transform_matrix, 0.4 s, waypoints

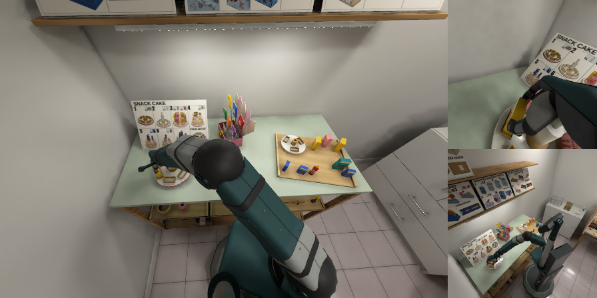R 256 658 106, -24 24 -94, 68 73 1, 32, tips 15 14 124, 15 76 125, 7 45 64. Base. Head 19 54. Camera 10 197 774, 56 19 -80, 33 -95 0
matrix: -0.689 0.683 -0.241 0.256 0.639 0.730 0.241 0.658 0.341 0.012 -0.940 0.106; gripper: 0.032; thumb: 0.015 0.014 0.124; index: 0.015 0.076 0.125; middle: 0.007 0.045 0.064
base: 0.000 0.000 0.000
head: 0.331 0.934

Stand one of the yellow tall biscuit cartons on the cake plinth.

matrix: -0.688 0.684 -0.245 0.254 0.642 0.730 0.233 0.659 0.338 0.003 -0.941 0.103; gripper: 0.016; thumb: 0.015 0.021 0.123; index: 0.016 0.071 0.125; middle: 0.007 0.044 0.065
head: 0.330 0.934
